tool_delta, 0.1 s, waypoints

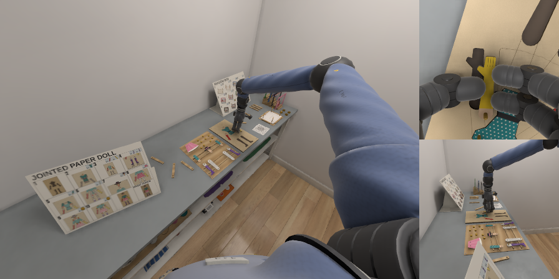R 217 710 844, 0 100 -1, -48 -1 -88, 5, tips 0 -15 159, 15 12 160, -15 13 161. Base. Camera 730, 0 69 72, 100 0 0

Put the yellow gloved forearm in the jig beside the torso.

R503487508501501499495t500504498i500498499m500496498 B500500500
